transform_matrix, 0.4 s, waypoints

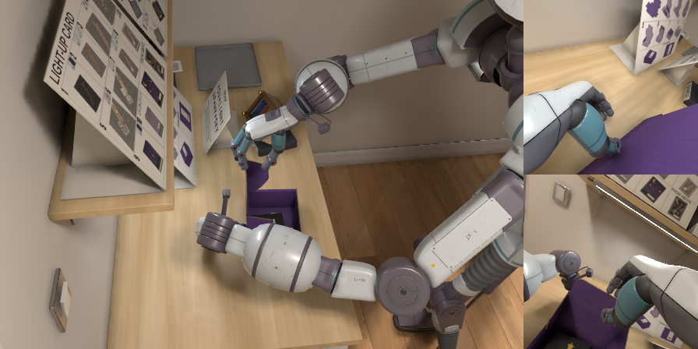R 707 29 1101, 22 7 -97, 98 0 22, 36, tips 22 30 153, 30 86 155, 6 86 154. L 776 40 856, -58 -46 -67, -81 38 44, 52, tips 21 -22 153, 29 -94 154, 6 -94 155. Base. Camera 775 1030 2063, -6 -70 -71, -100 8 1
right matrix: -0.016 0.976 0.219 0.707 0.998 0.000 0.069 0.029 0.068 0.219 -0.973 1.101; gripper: 0.036; thumb: 0.022 0.030 0.153; index: 0.030 0.086 0.155; middle: 0.006 0.086 0.154
left matrix: -0.054 -0.815 -0.578 0.776 -0.799 0.382 -0.464 0.040 0.599 0.437 -0.672 0.856; gripper: 0.052; thumb: 0.021 -0.022 0.153; index: 0.029 -0.094 0.154; middle: 0.006 -0.094 0.155
base: 0.000 0.000 0.000

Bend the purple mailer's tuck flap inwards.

right matrix: 0.016 0.992 0.122 0.727 0.997 -0.025 0.071 0.028 0.074 0.121 -0.990 1.077; gripper: 0.026; thumb: 0.022 0.035 0.153; index: 0.030 0.083 0.155; middle: 0.006 0.079 0.154
left matrix: -0.054 -0.815 -0.577 0.776 -0.799 0.382 -0.464 0.040 0.599 0.436 -0.672 0.855; gripper: 0.053; thumb: 0.021 -0.021 0.153; middle: 0.005 -0.094 0.155
